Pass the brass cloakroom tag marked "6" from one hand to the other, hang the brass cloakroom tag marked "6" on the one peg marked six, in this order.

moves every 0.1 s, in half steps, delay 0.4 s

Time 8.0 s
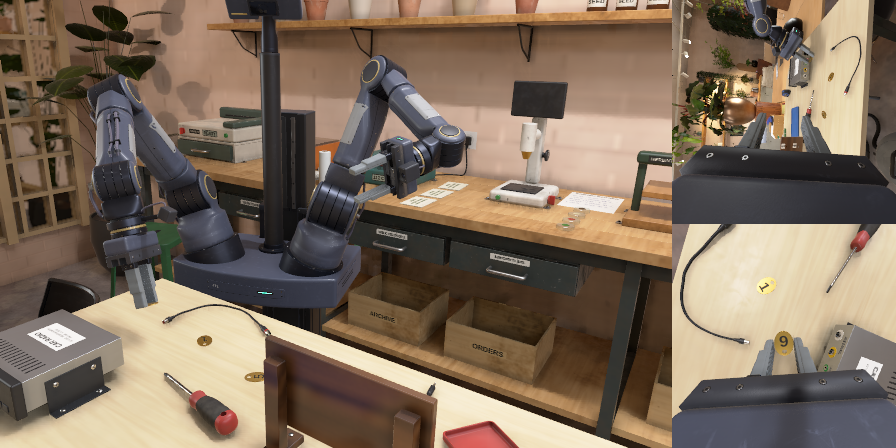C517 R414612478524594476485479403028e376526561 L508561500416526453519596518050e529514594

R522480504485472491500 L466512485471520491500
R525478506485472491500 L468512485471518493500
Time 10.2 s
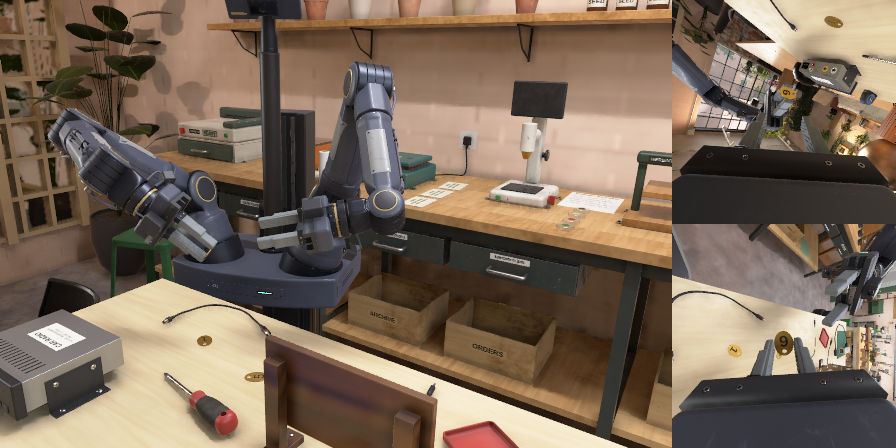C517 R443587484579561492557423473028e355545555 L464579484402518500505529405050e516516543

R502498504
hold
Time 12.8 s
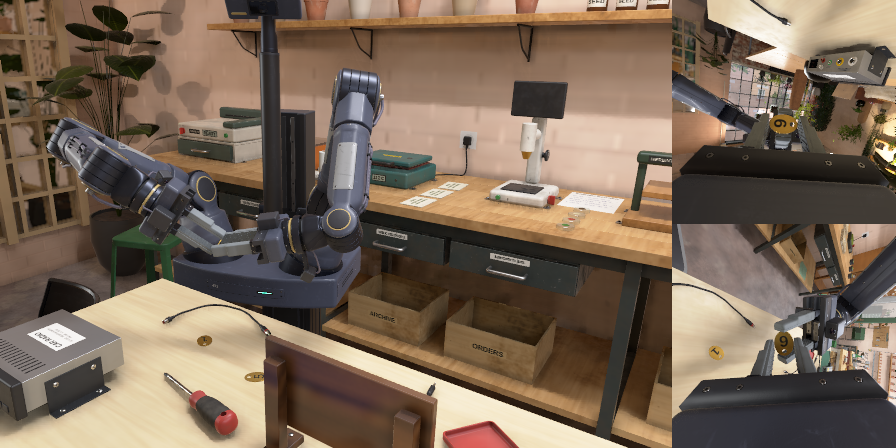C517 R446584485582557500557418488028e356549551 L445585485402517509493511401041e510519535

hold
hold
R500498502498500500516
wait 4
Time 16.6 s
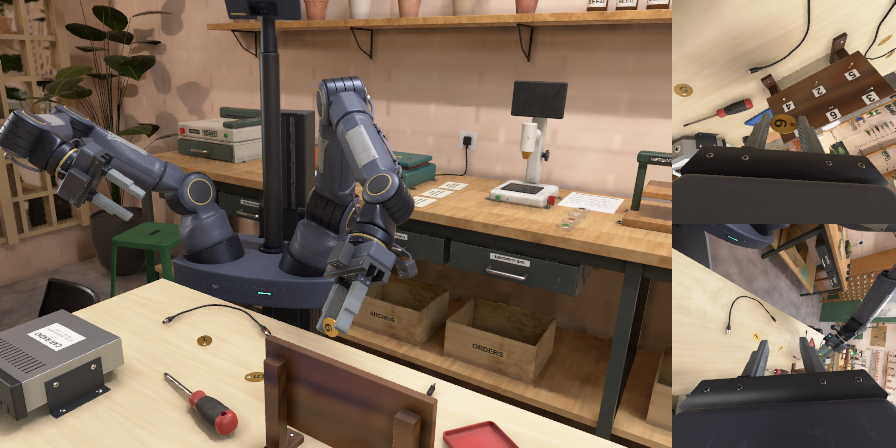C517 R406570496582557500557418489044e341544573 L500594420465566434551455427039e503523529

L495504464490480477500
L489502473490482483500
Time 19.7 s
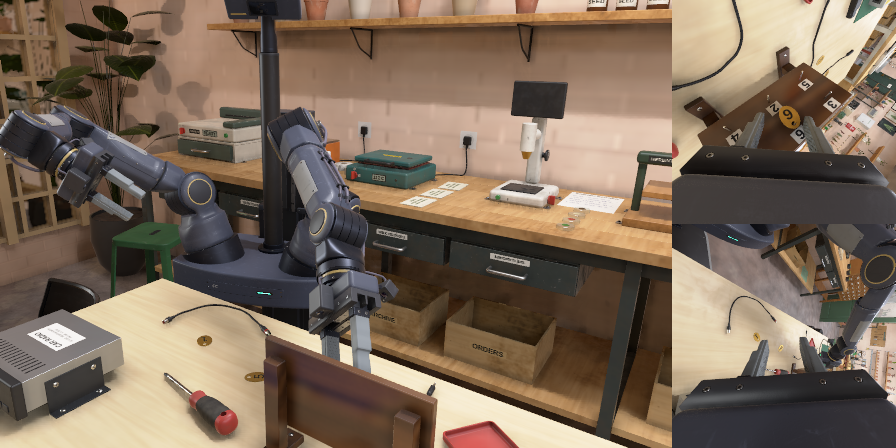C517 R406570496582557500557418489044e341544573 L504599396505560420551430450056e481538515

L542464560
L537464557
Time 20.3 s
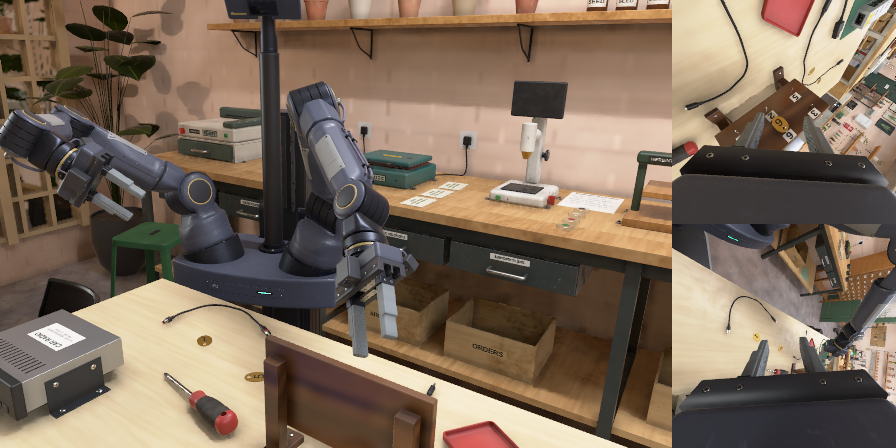C517 R406570496582557500557418489044e341544573 L514592411505560420551430451056e490525526

L502498502
hold
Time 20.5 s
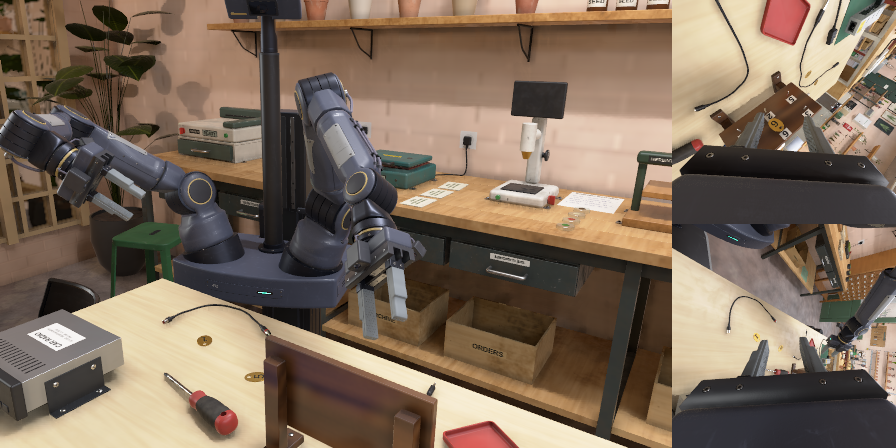C517 R406570496582557500557418489044e341544573 L517589416505560420552430451056e493522531

hold
hold
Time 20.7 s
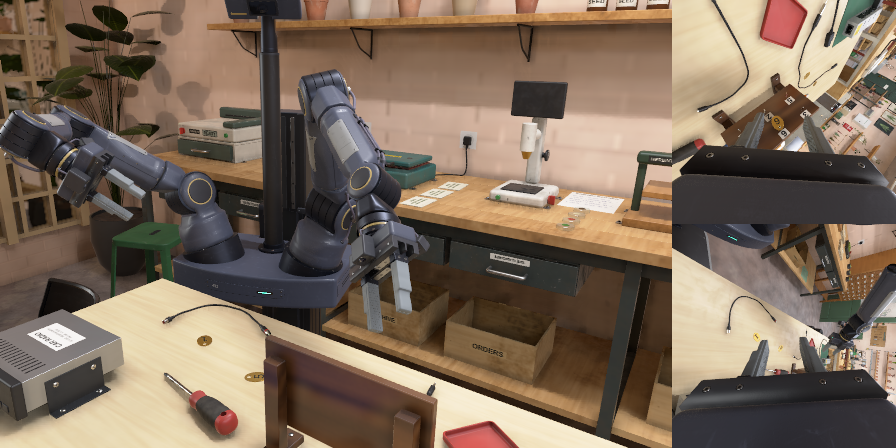C517 R406570496582557500557418489044e341544573 L518588417505560420551430450056e494520532

hold
hold
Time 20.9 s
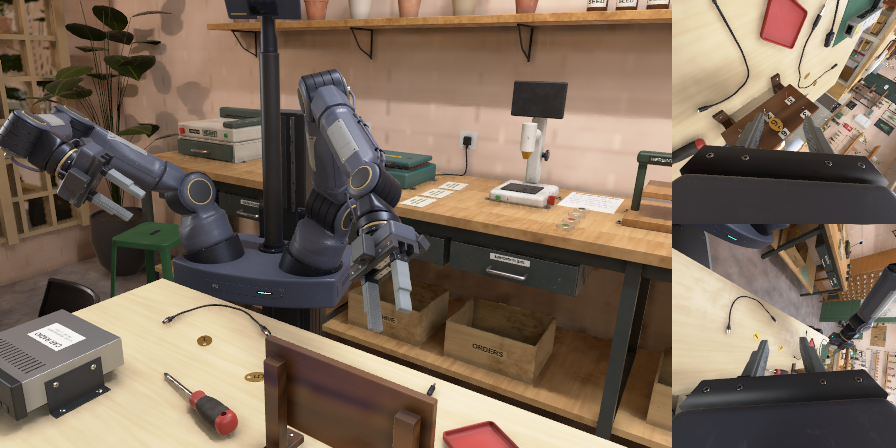C517 R406570496582557500557418489044e341544573 L518588417505560420551430450056e494520532

hold
hold
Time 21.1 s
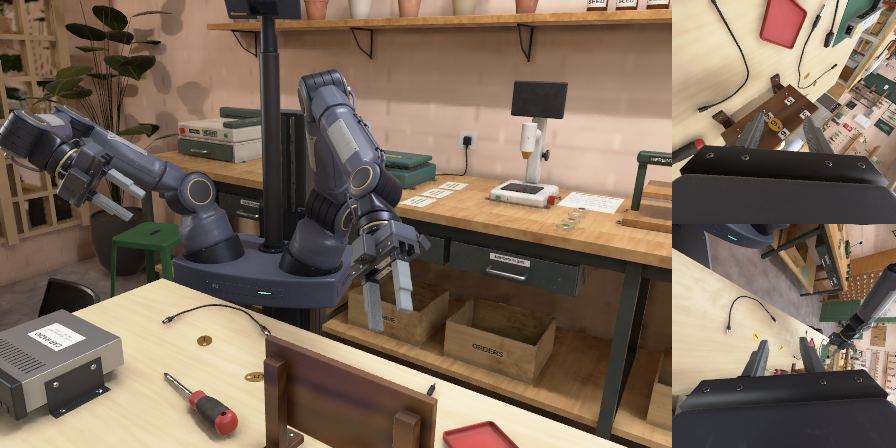C517 R406570496582557500557418489044e341544573 L519588417505560420551430450056e494520532

hold
hold
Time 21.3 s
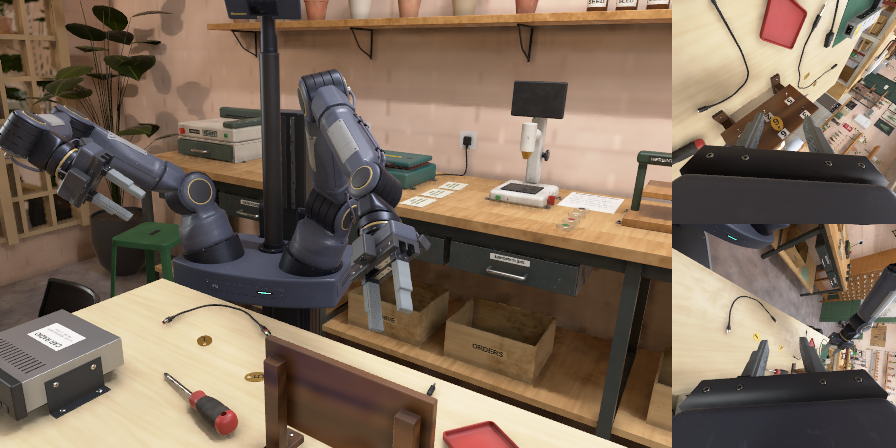C517 R406570496582557500557418489044e341544573 L519588417505560420551430450056e494520532

hold
hold
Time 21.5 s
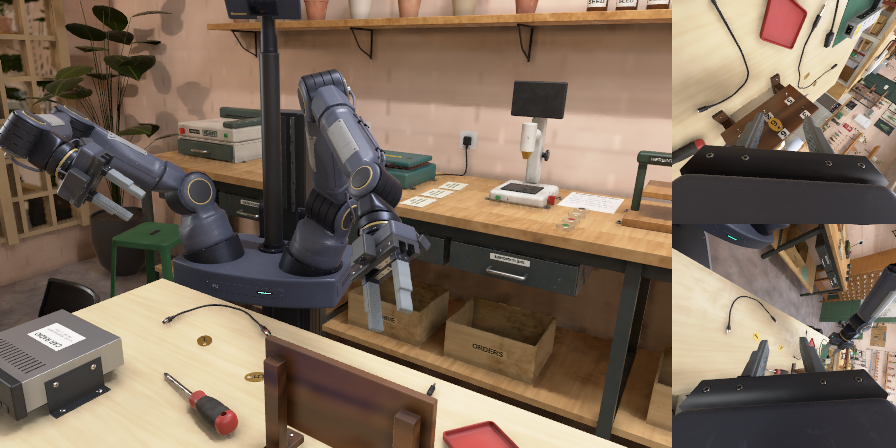C517 R406570496582557500557418489044e341544573 L519588417505560420551430450056e494520532

hold
hold
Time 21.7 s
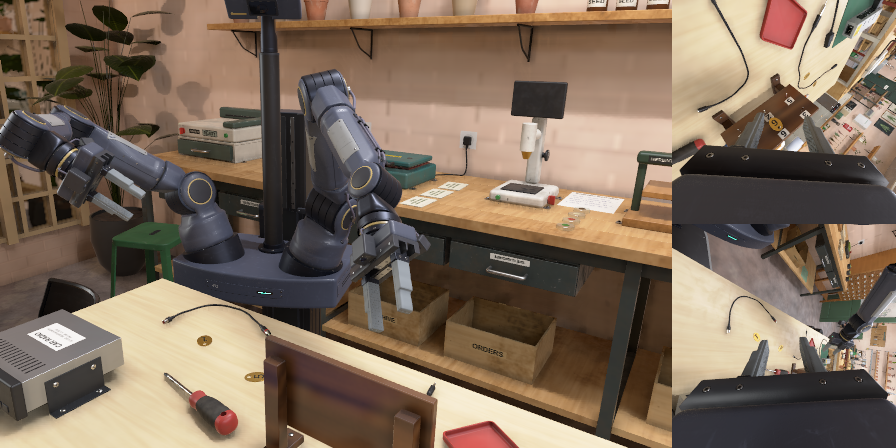C517 R406570496582557500557418489044e341544573 L519588417505560420551430450056e494520532

hold
hold
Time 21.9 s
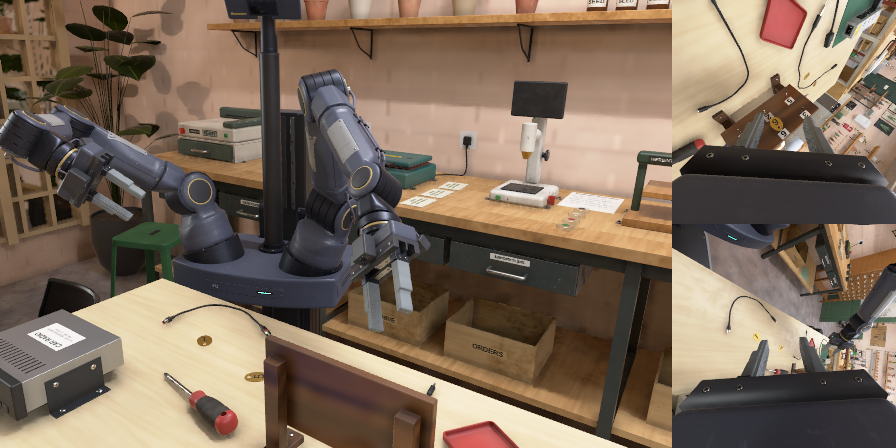C517 R406570496582557500557418489044e341544573 L519588417505560420551430450056e494520532

hold
hold
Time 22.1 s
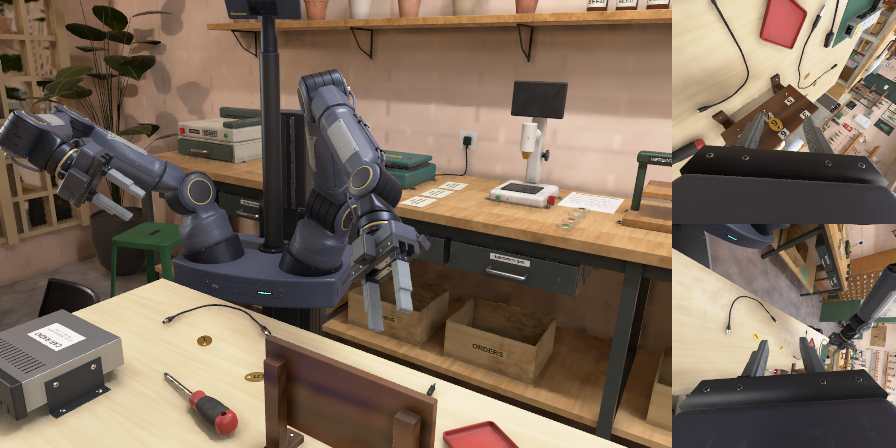C517 R406570496582557500557418489044e341544573 L519588417505560420551430450056e494520532

hold
hold
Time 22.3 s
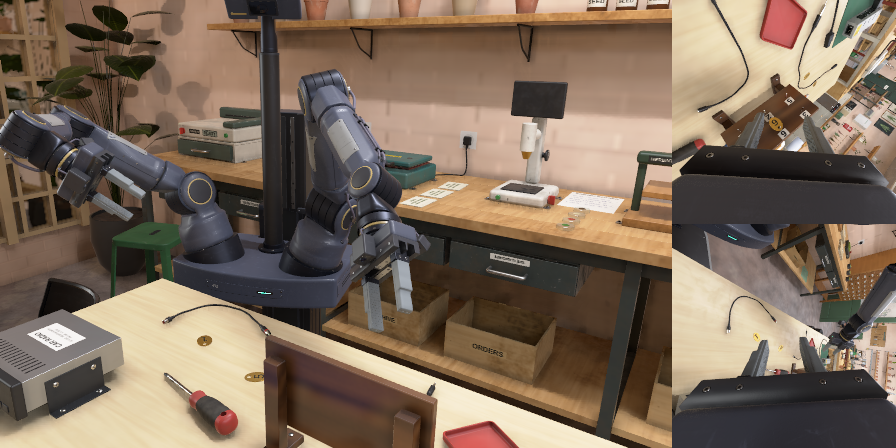C517 R406570496582557500557418489044e341544573 L519588417505560420551430450056e494520532

hold
hold
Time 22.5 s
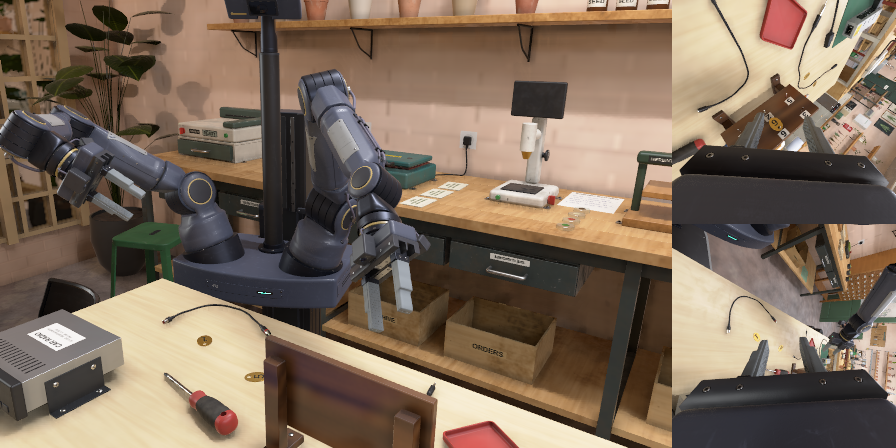C517 R406570496582557500557418489044e341544573 L519588417505560420551430450056e494520532

hold
hold
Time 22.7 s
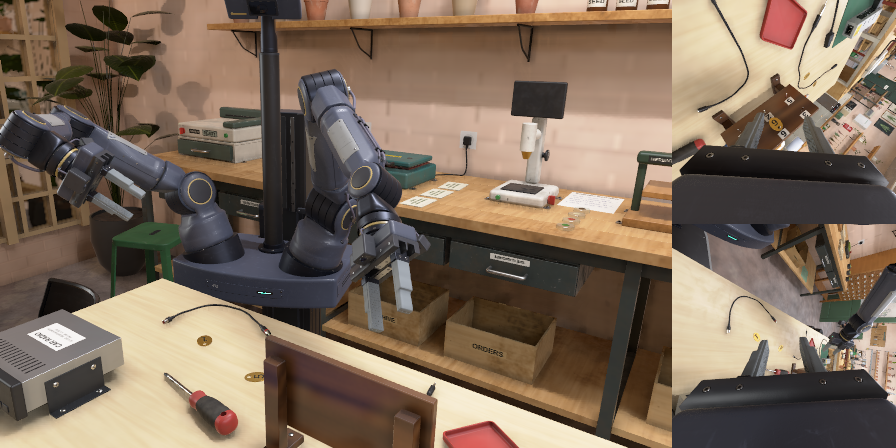C517 R406570496582557500557418489044e341544573 L519588417505560420551430450056e494520532

hold
hold
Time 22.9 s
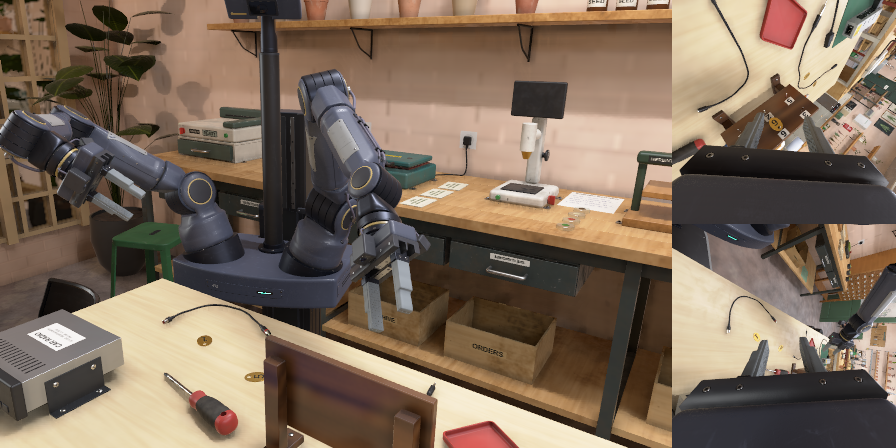C517 R406570496582557500557418489044e341544573 L519588417505560420551430450056e494520532

hold
hold
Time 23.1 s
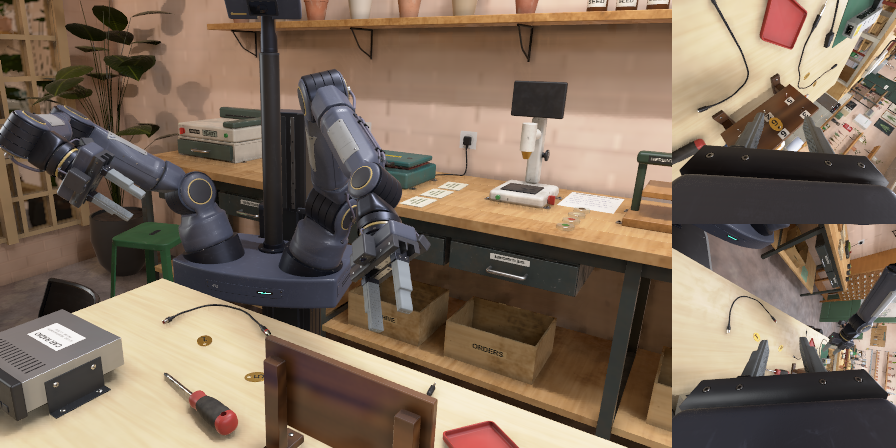C517 R406570496582557500557418489044e341544573 L519588417505560420551430450056e494520532

hold
hold
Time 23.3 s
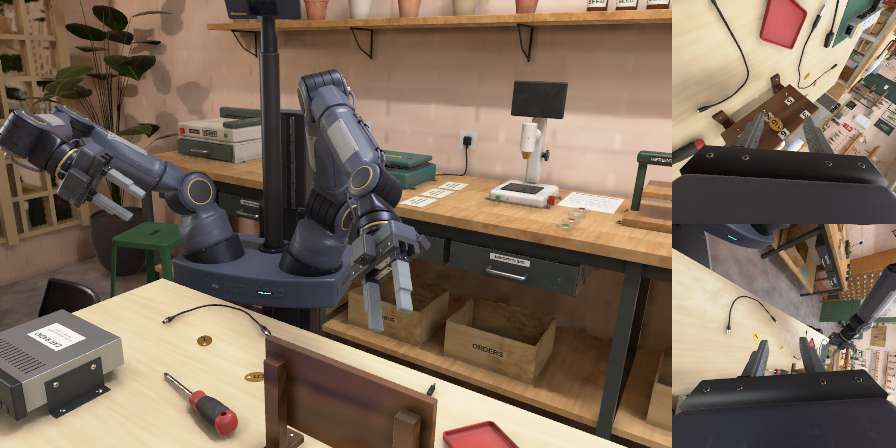C517 R406570496582557500557418489044e341544573 L519588417505560420551430450056e494520532

done
